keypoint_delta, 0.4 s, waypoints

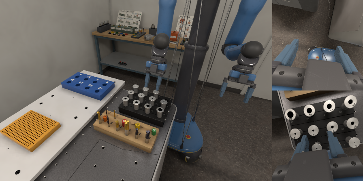R 87 428 612, -16 93 -34, -90 0 43, 50. L 474 436 541, -16 93 -34, -91 0 42, 94. Base. Camera 1449, 1 60 80, 100 -1 0

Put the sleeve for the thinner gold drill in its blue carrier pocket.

R507528475502499499501500498 L500500500 B500500500
